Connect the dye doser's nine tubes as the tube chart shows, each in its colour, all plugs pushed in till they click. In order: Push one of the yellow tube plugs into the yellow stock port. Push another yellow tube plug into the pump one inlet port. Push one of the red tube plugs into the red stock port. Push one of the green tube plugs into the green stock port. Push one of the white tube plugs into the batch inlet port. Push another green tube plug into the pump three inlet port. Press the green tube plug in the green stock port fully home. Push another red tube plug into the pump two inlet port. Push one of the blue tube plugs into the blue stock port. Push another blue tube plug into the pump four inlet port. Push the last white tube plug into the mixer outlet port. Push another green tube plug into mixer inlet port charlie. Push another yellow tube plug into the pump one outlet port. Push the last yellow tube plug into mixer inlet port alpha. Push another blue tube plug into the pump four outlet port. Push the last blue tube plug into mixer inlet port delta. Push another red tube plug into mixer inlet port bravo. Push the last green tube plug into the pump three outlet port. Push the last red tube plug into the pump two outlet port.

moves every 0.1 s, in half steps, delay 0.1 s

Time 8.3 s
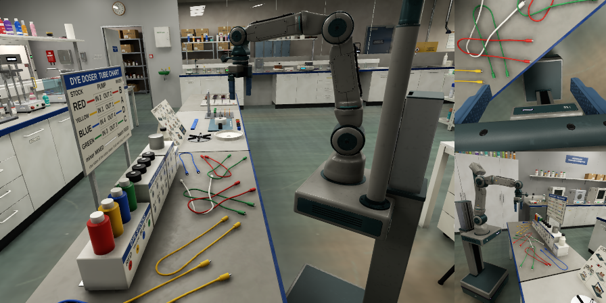C521 R512550536500600500560500580110e593488501

hold
B501500503
B503500511
B505500523
B508500536
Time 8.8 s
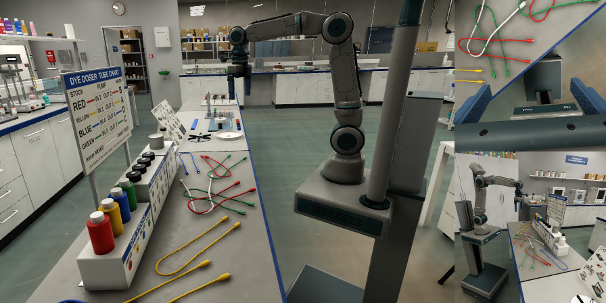C521 R511550535500600500558500581110e592488501

R498500498 B510500546
R498500498 B513501556
B515501564
R500500498 B517501572
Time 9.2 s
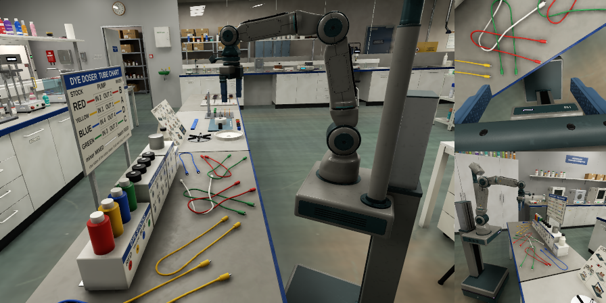C521 R501550522500600500547500588110e587488499

B518501577
B519502582
B519502585
B520502586
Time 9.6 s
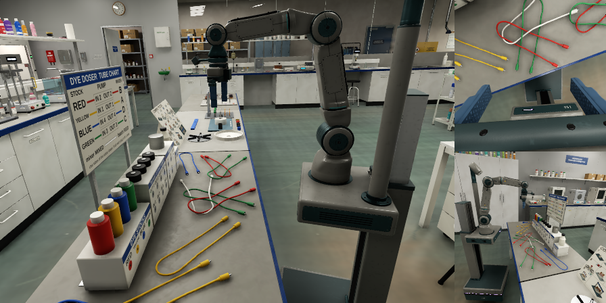C521 R489550498500600500526500596110e579488495

B520502584
B519502582
B518502578
B517502572
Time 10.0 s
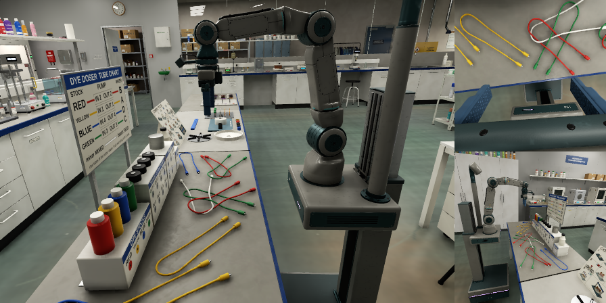C521 R483550470501600500503500600110e570488489

B515501565
B513501557
B511501548
B509501538
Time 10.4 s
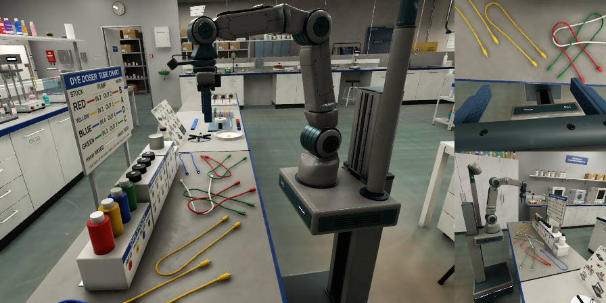C521 R483550449500600500485500599110e565488482

B506501526
R500500502 B504501515
R500500504
hold
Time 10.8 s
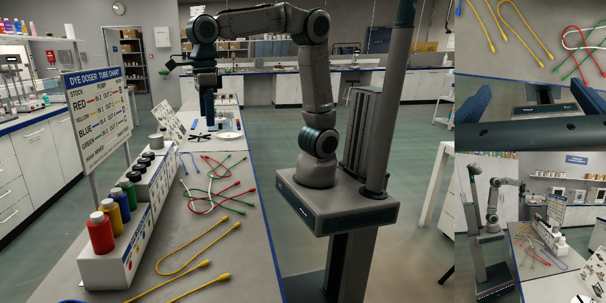C521 R483550441500600500478500598110e563488479

hold
hold
hold
R501518506500512502460 B500500500
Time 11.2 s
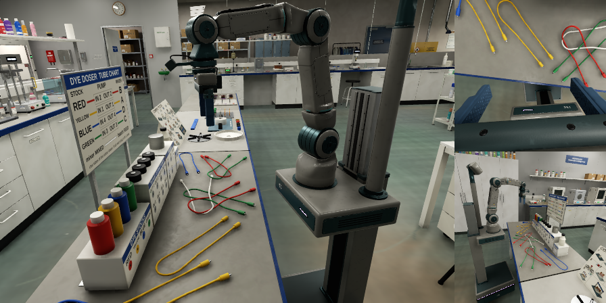C521 R483550441500600500478500598110e563488479

R505538513499526506460
R506560519499544508460
R506572521499556510460
R505580523501564512500
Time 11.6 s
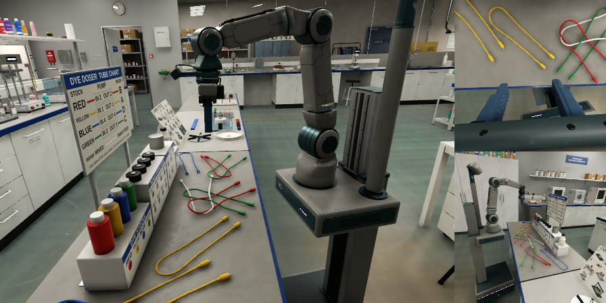C521 R484559444497600500500500600045e565488480

R507580523503564512500
R509578523503564512500
R507578523505564513500
R507578525507564511500
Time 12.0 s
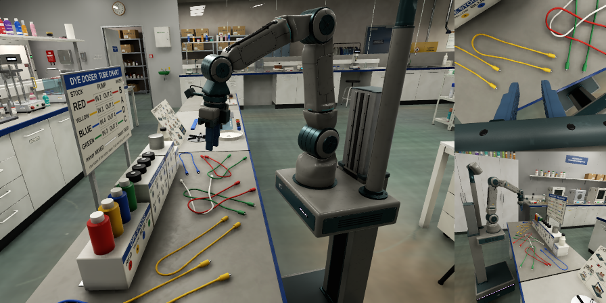C521 R485575448489599505544500590030e567488481

R509580523507564509500
R509580523507566509500
R507580523509566509500
R507578523509564507500
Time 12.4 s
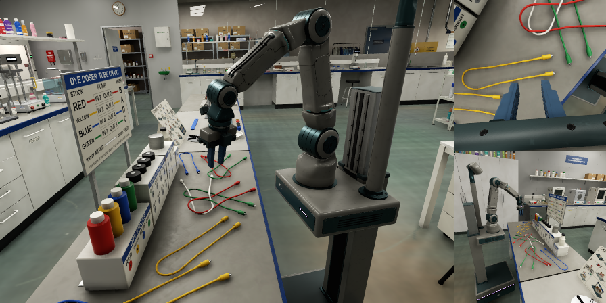C521 R487591453488598516579500561030e563488478

R509580523509564505500
R509580523511564505500
R509580523512564503500
R507578523512564501500
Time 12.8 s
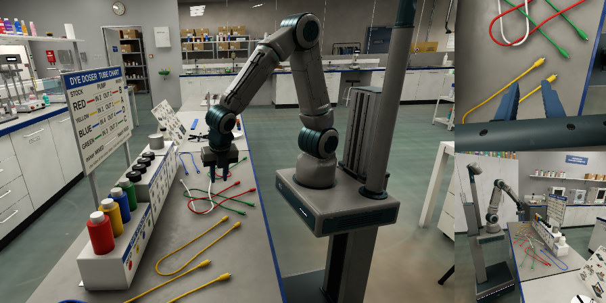C521 R489608458494596528598500520030e553492471

R507578525512566501500
R509578523512564499500
R510580521512564497500
R510580521511564495500
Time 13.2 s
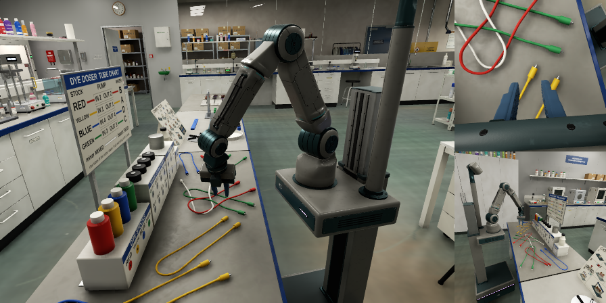C521 R491624463509593536597500475030e539499462

R508578521511562495500
R508572519509554495500
R506562515506542497500
R503538508502524498500
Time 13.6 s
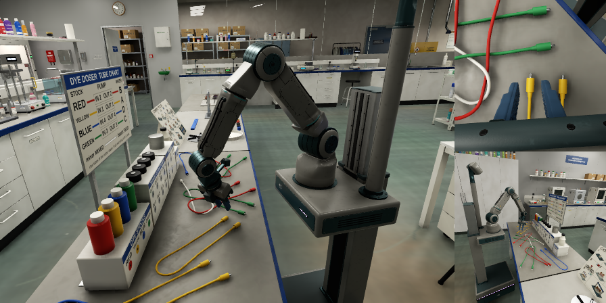C521 R493639467528589535579500438030e525511455

hold
R500500500
hold
R498504500500500500500
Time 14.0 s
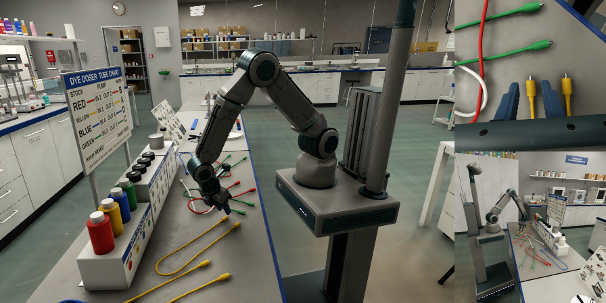C521 R493643467531589534574500433030e521515454

R498518498
R496536498500502500500
R498544498
R498540500
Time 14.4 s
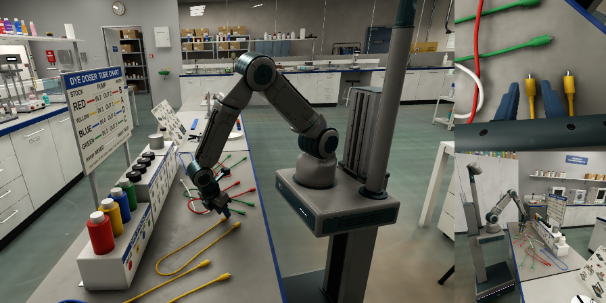C521 R493648467531589533574500432030e519517453

R500528500
R500516500
hold
R500504500500500500470
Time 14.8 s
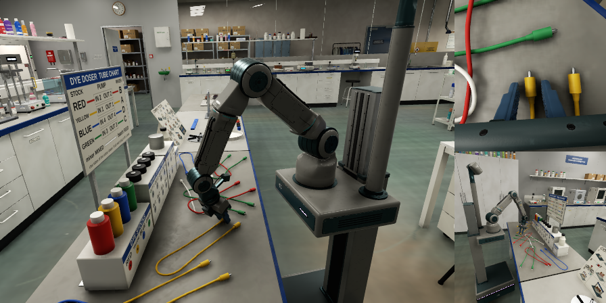C521 R493652467531589533574500432030e515522451

hold
hold
hold
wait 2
R500480498500496502500
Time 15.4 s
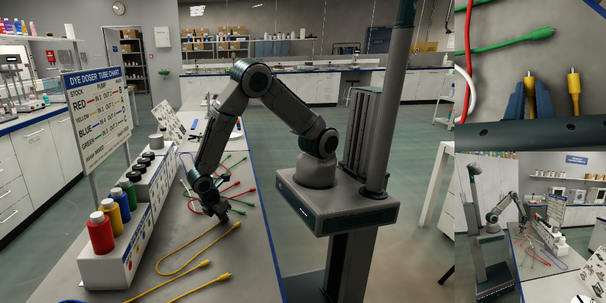C521 R493652467531589533574500432014e515522451

R499452494500486502500
R500414486500468500500
R498390480500452500500
R497376473500442500500
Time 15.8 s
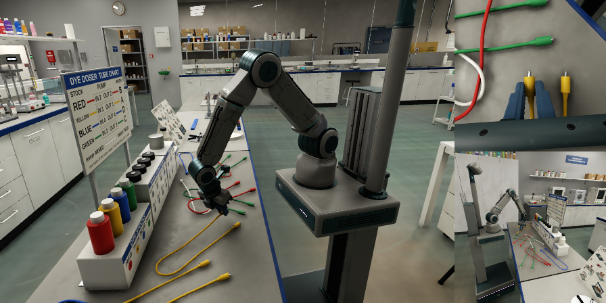C521 R492640465525589537583500444014e522515451

R497374472502438500500
R495376469502438498500
R494378467502438498500
R490378463502438500500
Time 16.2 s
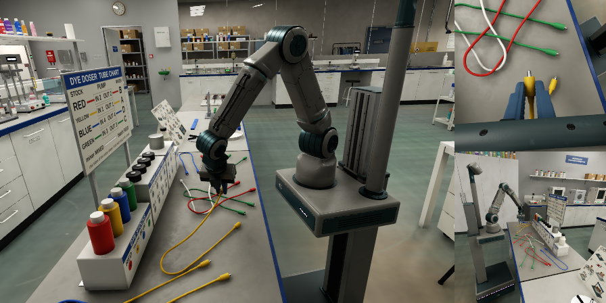C521 R491615459507589544599500484014e541500457

R485382458500438500500
R479404457500446500500
R471434456502456500500
R464474460502466500500
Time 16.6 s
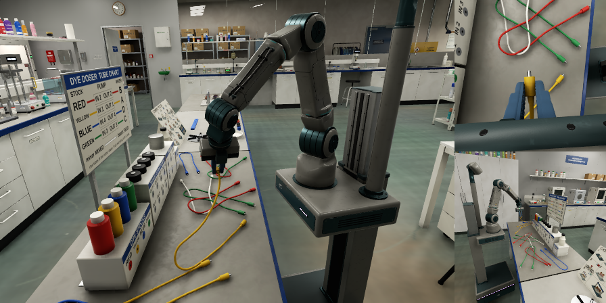C521 R488594451489589544597500524014e555492465

R460508461500468500500
R444544457500458500500
R428570445500444500500
R420588441500438500500
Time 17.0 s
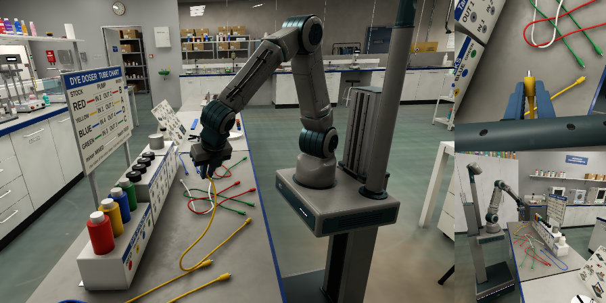C521 R478597442477589540587500550014e552494462

R420594441498436500500
R422596445498434502500
R424596445498434502500
R424596445500434500500
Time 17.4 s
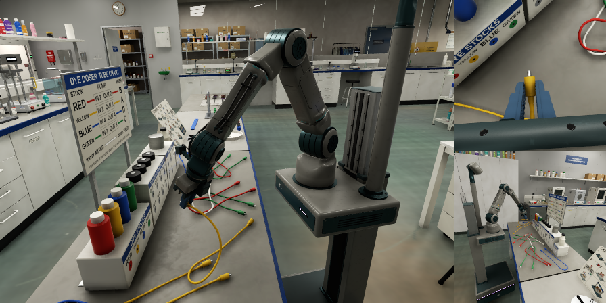C521 R462616430463589526556500583014e540502453

R423596447500436500500
R423596451498436502500e419568487
R425590453498440502500e420570497
R435566466498458500500
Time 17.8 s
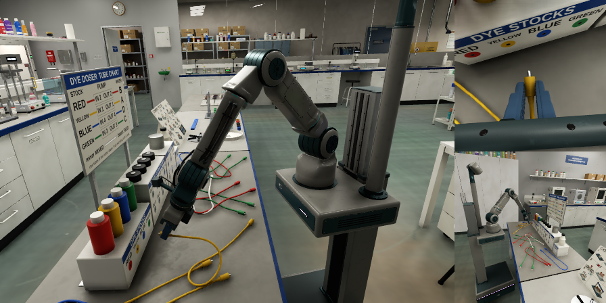C521 R447635420455589508515499599014e525515447

R450542480498478500500
R471518491498492502500
hold
hold
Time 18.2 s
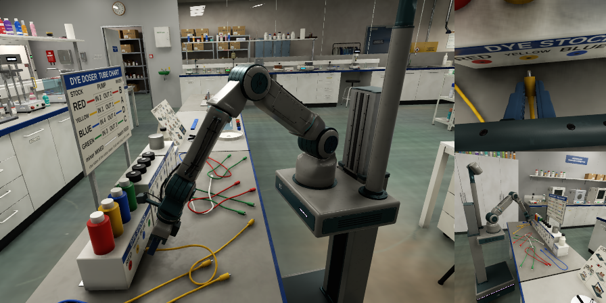C521 R438643416455589500500500600014e514524448

R502498502500500500500
hold
R500500500
hold
hold
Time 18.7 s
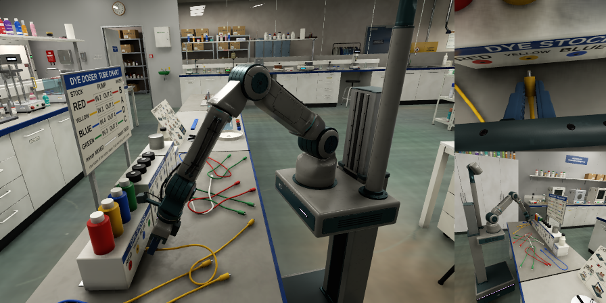C521 R438643416454589500500500600014e514524448

hold
hold
hold
hold
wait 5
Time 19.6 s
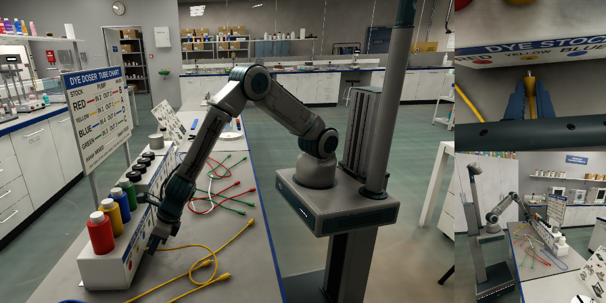C521 R438643416454589500500500600014e514524448

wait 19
R490498503500498500500
R479494504
R475496505
R478498501
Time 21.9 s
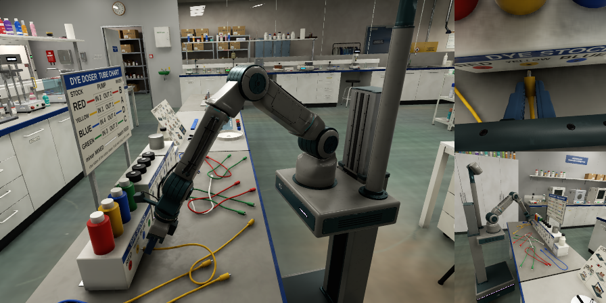C521 R435642417455589499499500600014e513525450

R480500500
R480500502
R476500501
R472500501
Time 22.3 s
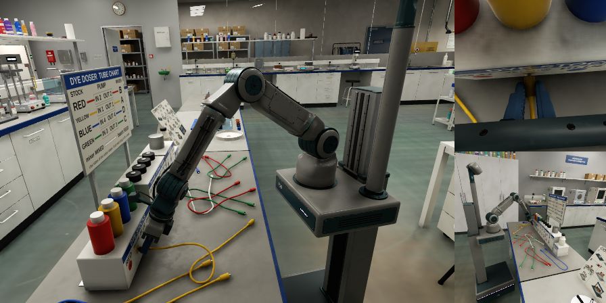C521 R433642417455589500499500600014e510527452

R472500499
hold
R490500501
R500500502
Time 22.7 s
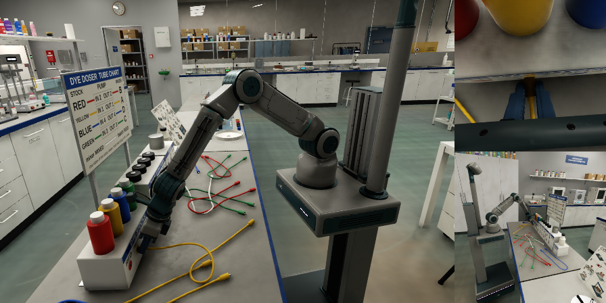C521 R431642417456590500500500600014e509528453

R502500502
R502500502
hold
R500500502
R500500502502500500514
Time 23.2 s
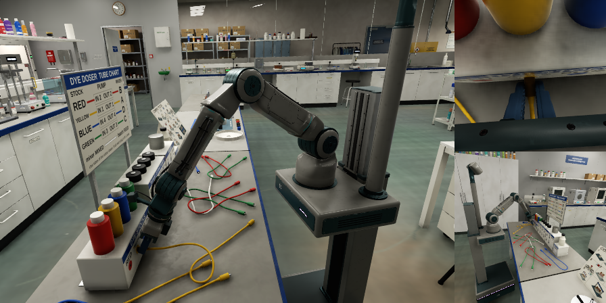C521 R431642417455589499499501600014e510527452

hold
hold
hold
R502496498
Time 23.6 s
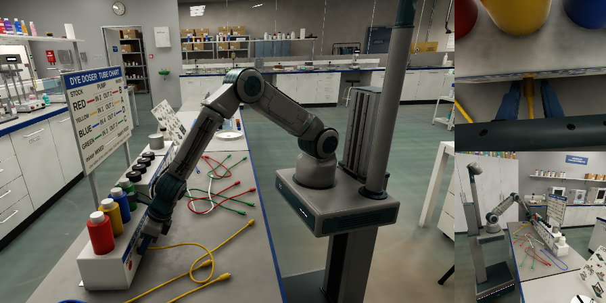C521 R431642417455589500499500600028e510527452

R504480498
R508462501500502500500
R521460508498510500503
R536472516500522500500
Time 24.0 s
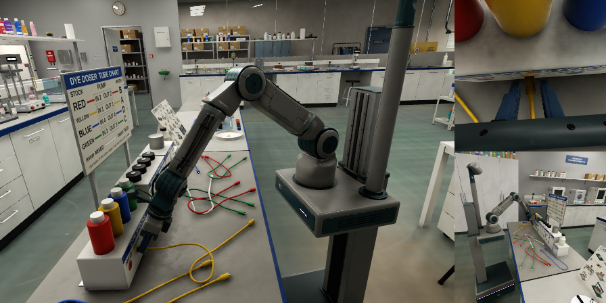C521 R432638417455589500499500600028e512525453

R557484527500542500500
R575492535500558500500
R584496544500566500500e550474465
R585498546500568500500
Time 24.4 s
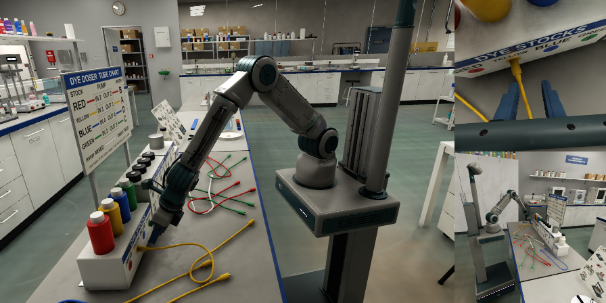C521 R443634422456589511525500597031e521518447

R583500548500568500500
R585502548500568498500
R585502548500568498500
R585502548500568498500
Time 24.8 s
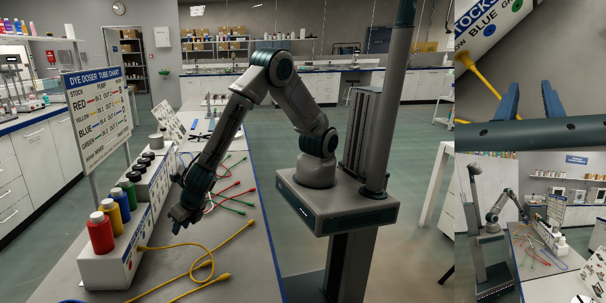C521 R460634431466589530566501575031e529514443

R585502546502568498500
R585502546500568498500
R585502546500568500500
R585502548500568500500
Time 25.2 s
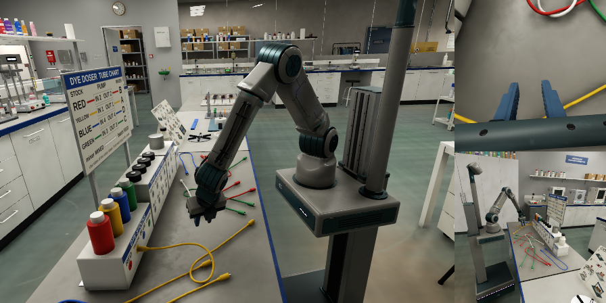C521 R477634440483589542593500536031e534512441

R585504546500568498500
R584506544500568498500e500488518
R583512546500568498500e498490520
R584516544500568498500e496492518
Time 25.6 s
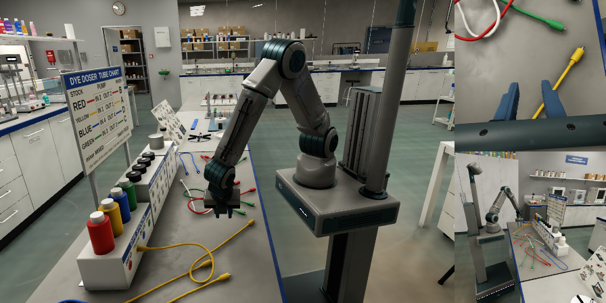C521 R495635449505589545599500489031e536509443

R584520544500568498500e494496517
R578524541500564500500e495498509
R561526533500548500500e496504496
R540522521500530500500e498510484
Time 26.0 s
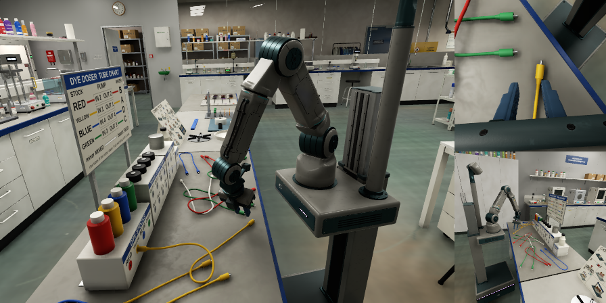C521 R511639458525589538583500445031e536508447

R519514510500514498500e499508488
Re498504496
hold
hold
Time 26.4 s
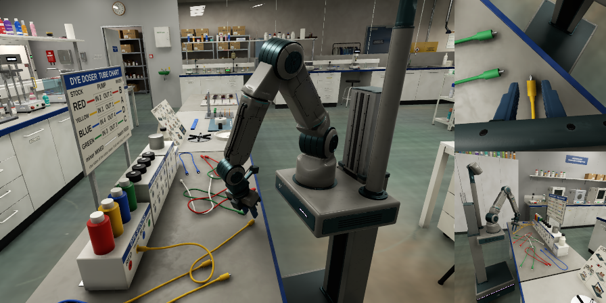C521 R517642461530589534575500433031e535509444

R500518498502500498500e491520477
R498536496505502494500e483538456
R498544496507502495500
R498538500
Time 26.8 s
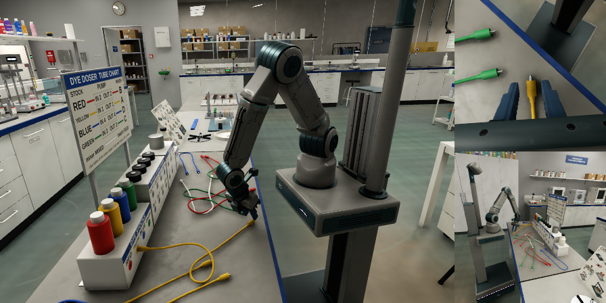C521 R517645460532588535574500433031e533513440

R500526502
R500516500500500500500
hold
R500502500
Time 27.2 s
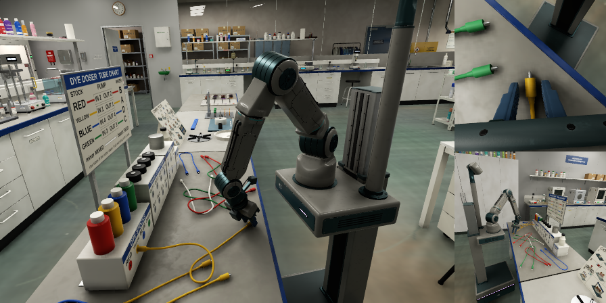C521 R517651460533587537574500433031e530518436

hold
R500500502500500500469
hold
hold
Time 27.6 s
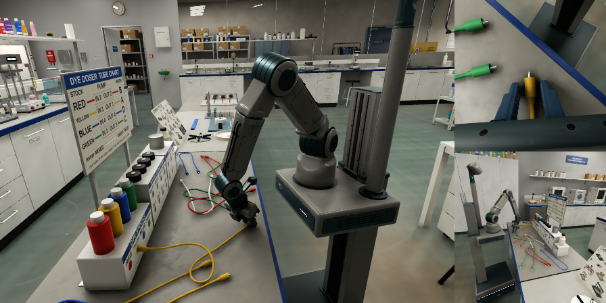C521 R517652460533587537574500433014e530519436

hold
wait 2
R496484500500496500500
R490466501500490500500
R475448503500470500500
